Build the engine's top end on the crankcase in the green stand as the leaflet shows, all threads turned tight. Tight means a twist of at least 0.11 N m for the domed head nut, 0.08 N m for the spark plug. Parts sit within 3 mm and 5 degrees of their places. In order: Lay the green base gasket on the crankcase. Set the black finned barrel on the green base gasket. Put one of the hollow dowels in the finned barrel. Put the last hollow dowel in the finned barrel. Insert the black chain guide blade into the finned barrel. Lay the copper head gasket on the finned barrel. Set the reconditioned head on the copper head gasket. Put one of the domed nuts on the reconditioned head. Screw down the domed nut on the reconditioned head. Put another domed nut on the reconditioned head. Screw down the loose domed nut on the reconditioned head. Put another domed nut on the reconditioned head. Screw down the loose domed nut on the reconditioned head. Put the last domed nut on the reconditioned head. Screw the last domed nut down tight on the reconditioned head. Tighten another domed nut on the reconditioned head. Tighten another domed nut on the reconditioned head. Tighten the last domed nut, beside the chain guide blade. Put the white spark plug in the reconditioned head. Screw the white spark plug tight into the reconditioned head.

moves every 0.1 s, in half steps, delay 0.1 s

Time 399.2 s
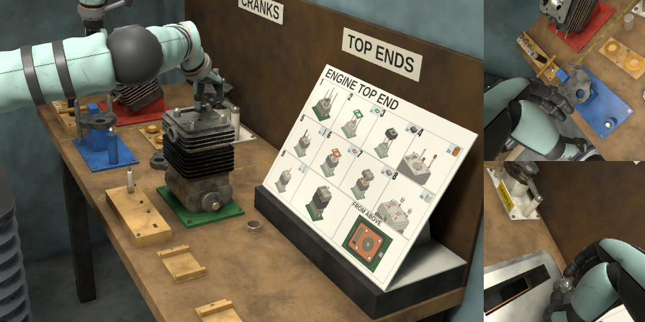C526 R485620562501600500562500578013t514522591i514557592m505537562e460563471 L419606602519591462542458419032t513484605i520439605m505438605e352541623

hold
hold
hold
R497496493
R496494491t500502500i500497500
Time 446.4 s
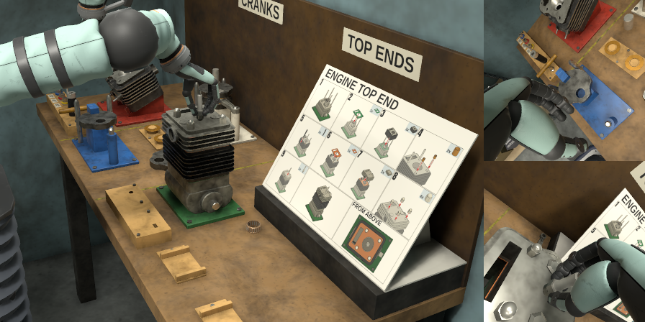C526 R481615549499600500599501512009t510527604i520549605m506547604e458555472 L419606601519591462542458419032t513484605i520439605m505438605e352541623

R501496503498594496500t505510498i499497499m500498500
R501496503498518499500t502504500i500499500m500499500
R502496501499436502500t501500500i500501500m500500499
R501498498499398502500t501499500i500502500m500500499
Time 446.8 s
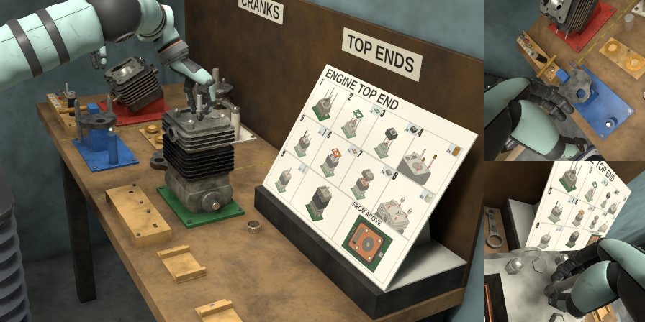C526 R481615549501600500592499460010t509526604i520549605m506549605e451551486 L418606602519591462541458419032t513484605i520439605m505438605e352541623

R499498497500390500500t501499499i500503500m500501499
R497498498500388500500t501499499i500503500m500502500
R497498498500388500500t501496499i500507500m500507500
R499496497500390500500t502495500m500508501
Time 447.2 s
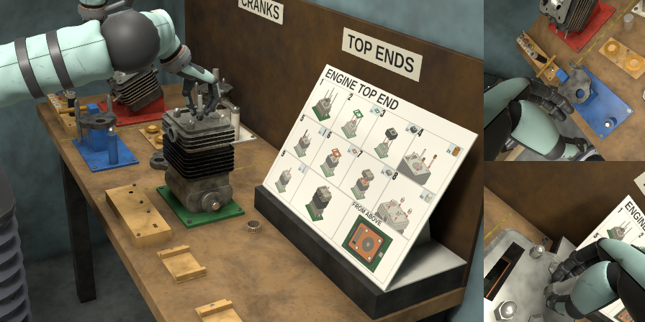C526 R481615550500600500593500538015t510523604i520551605m506550604e460558466 L419606602519591462542458419032t513484605i520439605m505438605e352541623

R500496496500390500500m500506501
R499496497501388503500t501500501i500502500
R501496498501388503500t501503500i500498500m500498500
R500498500502390501500t501505500i500496500m500496500
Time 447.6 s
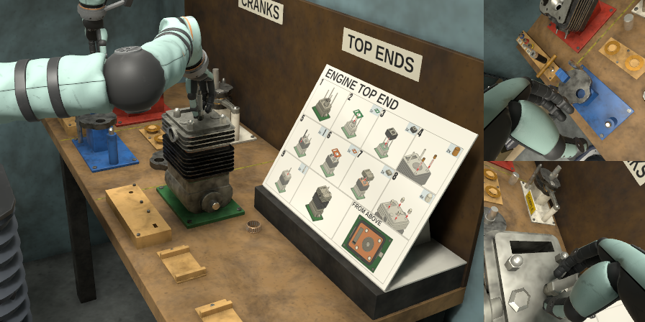C526 R481615549500600498534501594026t512519604i520557605m506557605e462568455 L419606601519591462542458419032t513484605i520439605m505438605e352541623

R498498499502390501500t501505500i500496500m500496500
R498496499502390501500i500495500m500496500
R496496500502406501500t500503500i500496500m500496500
R496498500500484500500t500503500i499500500
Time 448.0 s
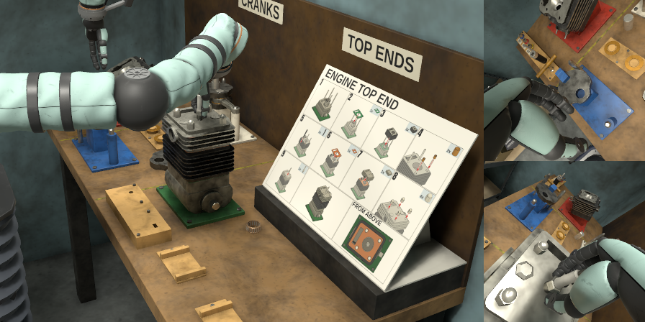C526 R482615549500600499453501588017t513524604i520554605m506553605e462578466 L419606601519591462542458419032t513484605i520439605m505438605e352541623

R497496498499566497500t500503500i500501499
R498496492499602497500t500502500i500497500e511472419
R498496492501610498500t501507498i500494499m500497499
R497496498503610499500t501511496i499492498m499495498
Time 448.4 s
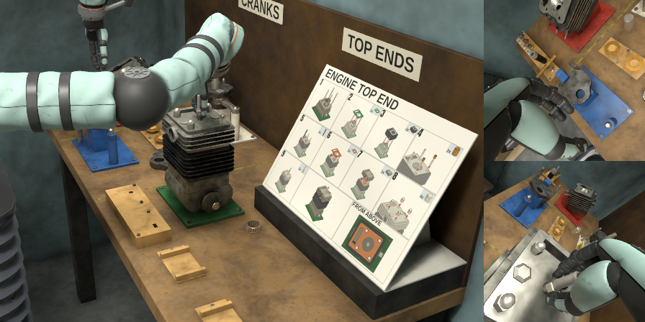C526 R481615549501600498478502598013t512526604i520553605m506550605e462575460 L419606602519591462542458419032t513484605i520439605m505438605e352541623

R497498501503608499500t501511496i498491497
R497496501503608499500t502511497i498491498m500494498
R497496501501610498500t503512497
R497496501501612498500m500497499
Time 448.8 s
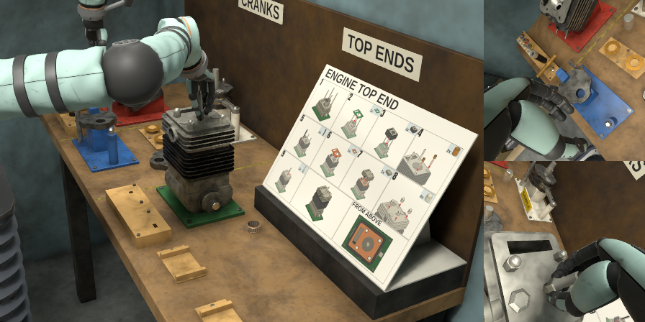C526 R481615549500600499557501582009t511528604i520551605m505548604e462563456 L419606601519591462542458419032t513484605i520439605m505438605e352541623

R499496502501610498500
R498496503499610497500t504510497i499495498m500499499
R499496502499610497500t504507498i499496498m500500499
R501496503499610497500t504505499i500498499m500501500
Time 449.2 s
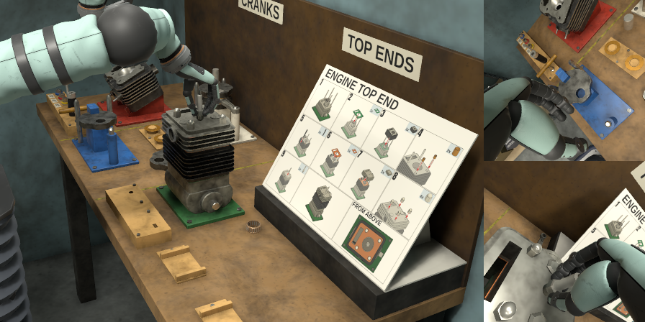C526 R481615549499600500599501512009t510527604i520549606m505547604e457554473 L419606601519591462542458419032t513484605i520439605m505438605e352541623

R501496503499602497500
R499494502499564497500t505511497i500497499m500499500
R500496500499522497500t506514496i499496499m500496499
Rm500495498
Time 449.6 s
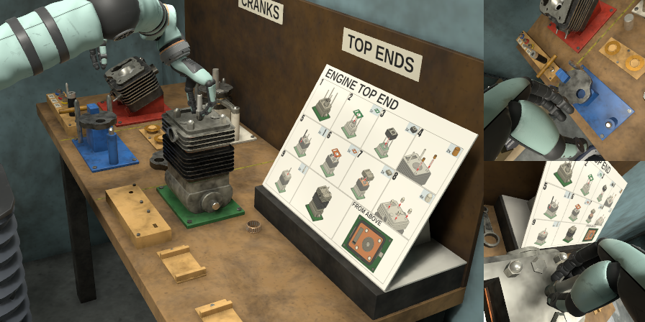C526 R481615549500600500585500447011t510526604i520549605m505550605e449550490 L418606602519591462542458419032t513484605i520439605m505438605e352541623

Ri499494498m500494498
Rt504509498i499496499m500496499
R501498498t501503500i500499500m500499500
R501500498500494500500t499500500i500501500m500501500
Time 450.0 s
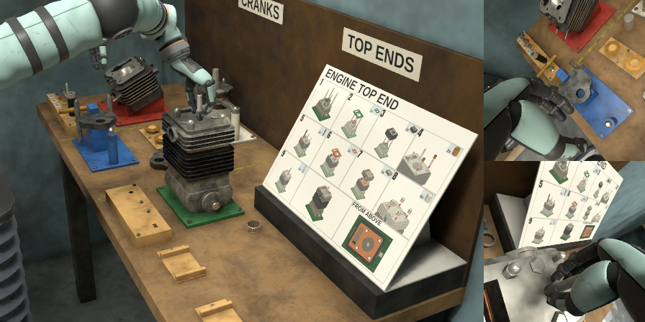C526 R481615549500600500584500446010t511526604i520549605m505549605e448550491 L419606601519591462542458419032t513484605i520439605m505438605e352541623

R501500498500456500500t500499500i500502500m500502500
R501500498500412500500t500499500i500502500m500503500
R500498496500394500500t500498500i500503500m500503500
R499496494502392501500t501495500i500507500m500506500e540532402
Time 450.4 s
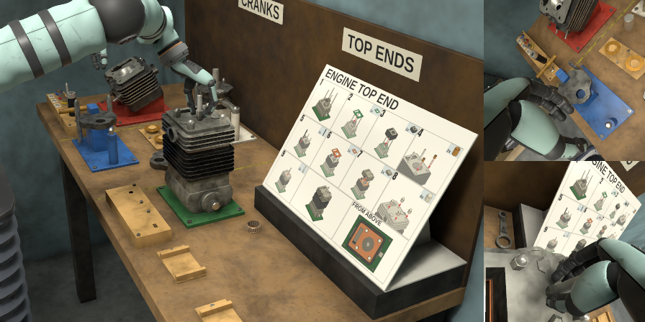C526 R481615550500600499597500477014t511524605i520551605m505551605e453551482 L419606602519591462542458420032t513484605i520439605m505438605e352541623

R498496496502392501500t501495499
R499496497500390500500t502496499m500504500
R499496497500390500500t501500500
R499498497501392503500
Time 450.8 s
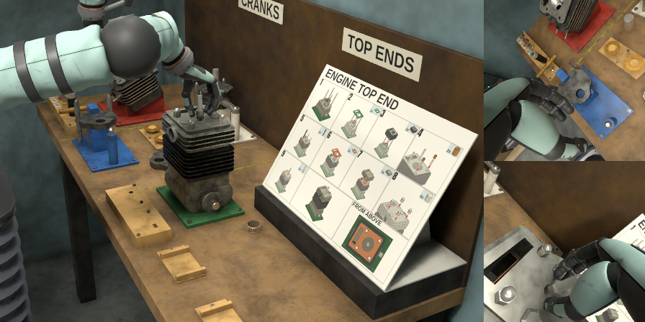C526 R481615549500600499583500556025t512519604i520557605m505557605e460559462 L419606602519591462542458419032t513484605i520439605m505438605e352541623

R499498497501392503500
R500498500502390501500t500503500i500497500m500497500
R500498500502390501500t500506500i500494500m500495500
R498498499501390503500m500495500
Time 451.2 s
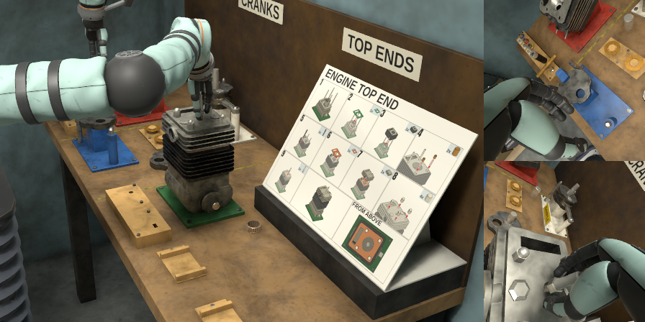C526 R481615549501600499514501599024t512521605i520557605m505557605e462570455 L419606601519591462542458419032t513484605i520439605m505438605e352541623

R497498501501390503500t500505500i500495500m500495500
R497498501502406501500t500501500i500498500m500499500
R497498498501484498500t501504499i499496499m500499499e496516521
R496498495499566497500t501508497i499494498m500497498
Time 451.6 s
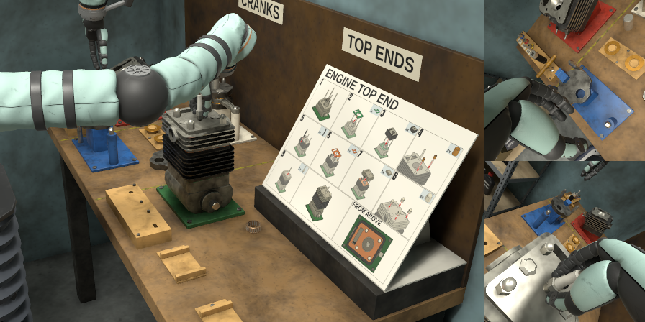C526 R481615550500600500439500580014t512526605i520554606m505551605e461578470 L419606602519591462542458419032t513484605i520439605m505438605e352541623

R498496492499602497500t502513496i499493498m500495498
R497496493501610498500
R497496498503610499500i499491497m500496499
R497496501503610499500i498490497
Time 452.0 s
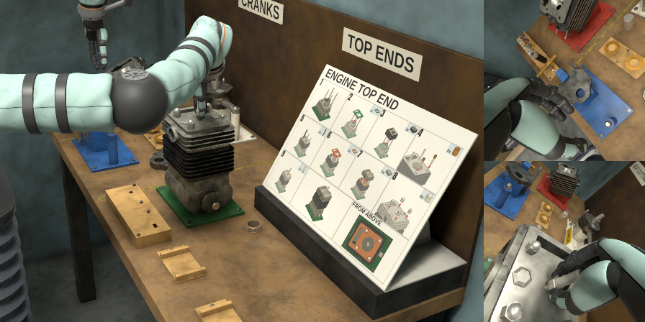C526 R481615549501600499500502600008t512530603i521553606m505549604e463575456 L419606601519591462542458419032t513484605i520439605m505438605e352541623

R497496501503610499500t503510497
R497496501501608498500
R499496502501610498500i498493498
R499496502501610498500
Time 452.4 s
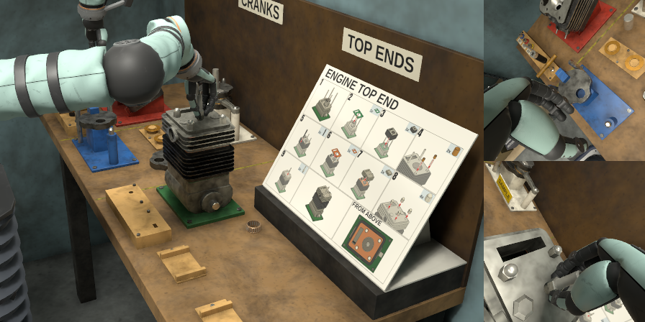C526 R481615549500600499573501568008t511529604i520550605m505547604e462564458 L419606601519591462542458419032t513484605i520439605m505438605e352541623

R499494502499610497500t505510497i499494498m500499499
R499496502498610499500t505509497i499495498e461454608
R502496501498610499500t506509498i499496499
R502494501499596497500t505506498i499498499m500499500
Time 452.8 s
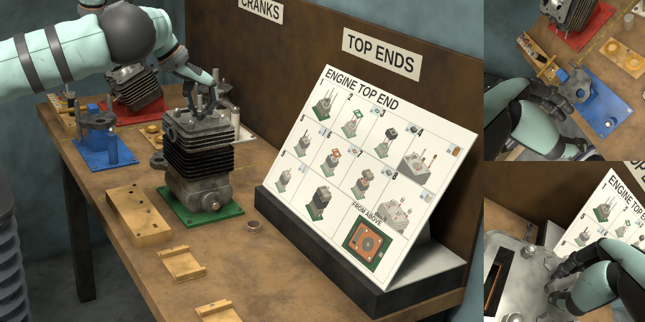C526 R481615549499600500600501491008t510528604i520549605m505547603e456554477 L419606601519591462542458419032t513484605i520439605m505438605e352541623

R502494501499518497500t502503500i500499500m500500501
R502496501498436499500t500501500i500501500m500501500
R502496497500398500500t500499500i500501500
R500496496500390500500t500499500i500502500m500501499
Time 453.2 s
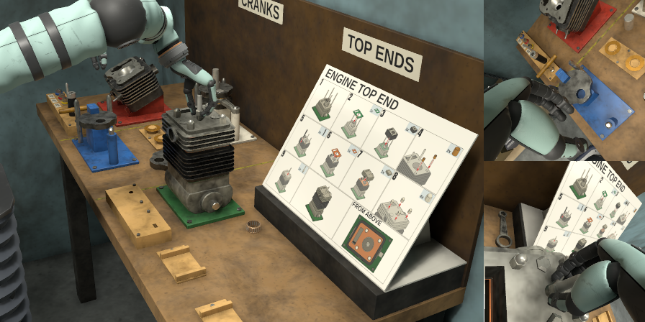C526 R481615549500600500597500476011t509526604i520550605m505549604e454552482 L418606602519591462542458419032t513484605i520439605m505438605e352541623

R499498497500390500500t500499500i500503500m500502500e531540406
R498496499500388500500t501496499i500507500m500506500
R498496499500388500500t502496499m500507501
R499496497502388501500m500506501
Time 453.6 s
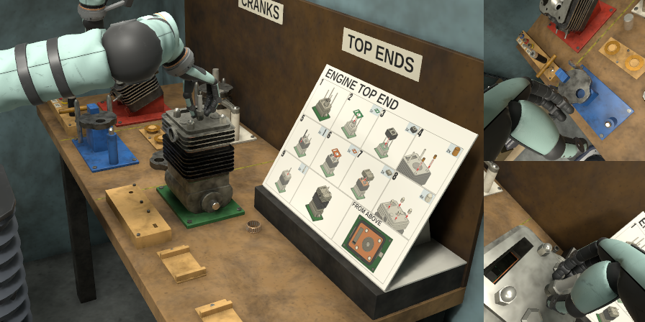C526 R481615549500600499583501555017t510523604i520554605m505552604e461561462 L419606602519591462542458419032t513484605i520439605m505438605e352541623

R500498496502388501500t502499500
R502496497503390499500t502503501i500497500m500498501
R500496500502390501500t501504501i500495500m500496501
R497496501502390501500t500504500i500495500m500496500
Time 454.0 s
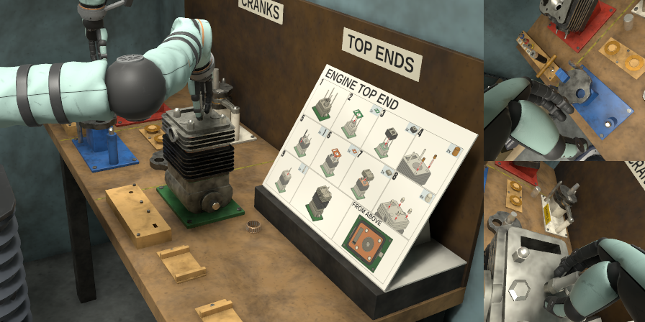C526 R481615549501600499514501599024t512521604i520557605m505557605e463571455 L419606601519591462542458419032t513484605i520439605m505438605e352541623

R497498501502390501500t500505500i500495500m500495500
R497498501502406501500t500505500
R497496498500484500500t500502500i500498500m500499500
R498496496499566497500t500502499i500497499m500499499
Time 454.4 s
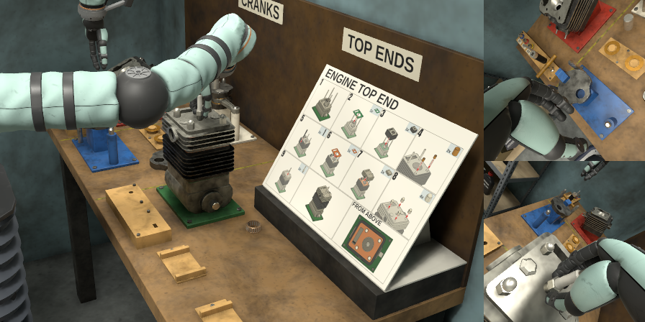C526 R481615550500600500439500580013t513526604i520553606m505551605e461578470 L419606602519591462542458419032t513484605i520439605m505438605e352541623

R498496492499602497500t501508497i499496498m500497498e509472418
R498496492501610498500t502512496i499494498m500495498
R498496496503610499500
R497496501503610499500i499491497m499495498
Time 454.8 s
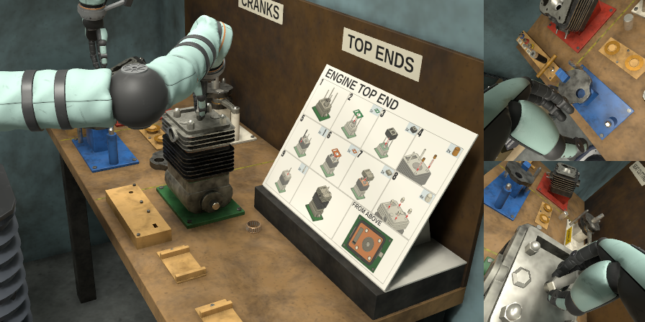C526 R481615549501600498500502600009t512529603i520553605m505549604e463572456 L419606601519591462542458419032t513484605i520439605m505438605e351541623

R496496502501610498500
R497496501501610498500t503510497
R497496501501610498500t503511497m500497499
R499496502501610498500i498493498
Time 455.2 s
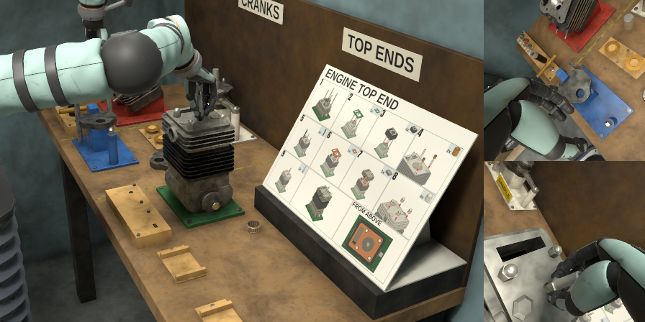C526 R481615549499600499574501567008t511528604i520550605m505547604e461560459 L419606601519591462542458419032t513484605i520439605m505438605e352541623

R499496502501610498500
R499496502499610497500
R502496501498610496500t505513496i499494498m500498499
R502494501499602497500
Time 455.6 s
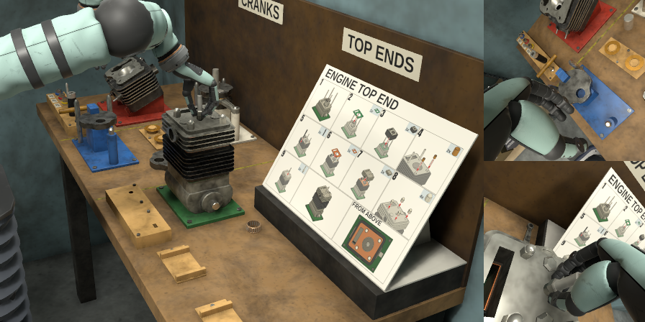C526 R481615549499600500600501491008t510527604i520550605m505547604e455552478 L419606601519591462542458419032t513484605i520439605m505438605e352541623

R502494501499564497500
R502496501499522497500t506512496i499495498
hold
hold
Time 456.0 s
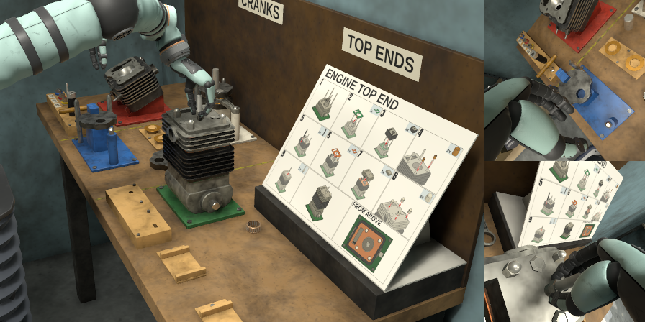C526 R481615549500600500583500445009t509528604i520549605m505548604e448550491 L418606602519591462542458419032t513484605i520439605m505438605e352541623

R501496498t506509498i499496499m500498499
R501496498500494500500t502503500i500499500m500499500
R502498497500460500500t500499500i500501500m500501500
R502498497500424500500m500502500
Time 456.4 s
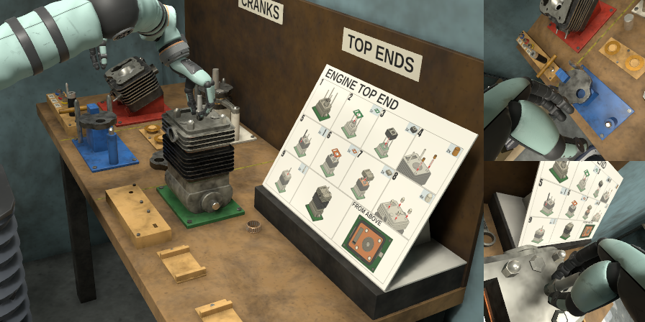C526 R481615549500600500584500446009t510527604i520550605m505548604e449550491 L419606602519591462542458419032t513484605i520439605m505438605e352541623

R502498497500408500500t500499500i500502500m500502500
R500498496500404500500t500498500i500502500m500503500
R499496497502404501500t500496500i500505500m500507500
R499496497502404501500t501496499i500505500e526540417
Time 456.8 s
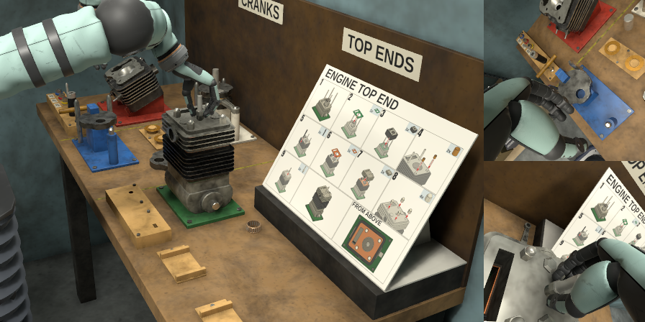C526 R481615549500600499600500508015t510524604i520552605m505551604e457554474 L419606602519591462542458419032t513484605i520439605m505438605e352541623

R499498497500404500500t502496500i500504500m500505501
R499498497502404501500t502499500i500503500
R501498498502404501500
R501498498502404501500m501501500
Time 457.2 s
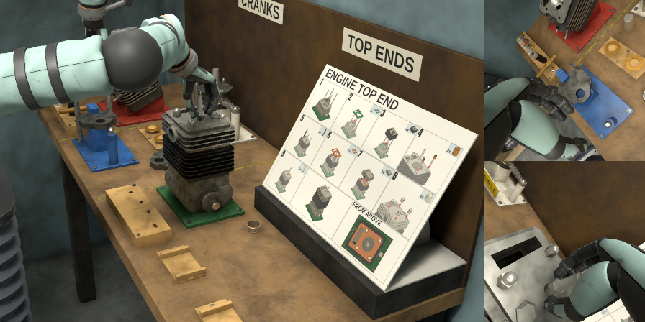C526 R481615549500600499569500573025t511520604i520557605m505557605e461562458 L419606602519591462542458419032t513484605i520439605m505438605e352541623

R500498500501404503500
R500496500501404503500t501503500i500498500m500497500
R497496501502404501500t501504500i500496500m500495500
R497498501500404500500t501504500
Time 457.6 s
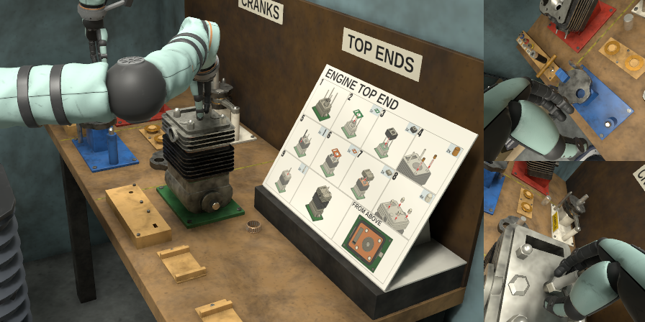C526 R482615549500600499503501600024t512521604i520558605m505557605e463572456 L419606601519591462542458419032t513484605i520439605m505438605e352541623

R497498501500404500500t500504500i500496500m500495500
R496496500502418501500i500496500
R496498500501490498500t500503500i500501500e496516514
R498498496499570497500t501500500i500499500
